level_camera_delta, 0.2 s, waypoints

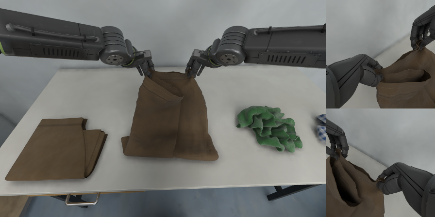R 96 329 452, -31 95 3, -9 -6 99, 0, tips 13 41 101, 19 49 106, 2 46 105, -10 41 102, -23 43 92. L -45 331 450, 31 95 1, -15 6 -99, 0, tips 9 -43 100, 19 -49 105, 3 -52 106, -10 -45 103, -23 -46 92. Base. Head 0 49. Camera 1368, 0 75 66, 100 0 0

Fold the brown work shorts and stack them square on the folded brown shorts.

R500560560507501497500t506529479i498475488m502490495r499501500l500501500 L500560560508498504500t508474481i498521489m501514493r500501499l500499500 B500500500
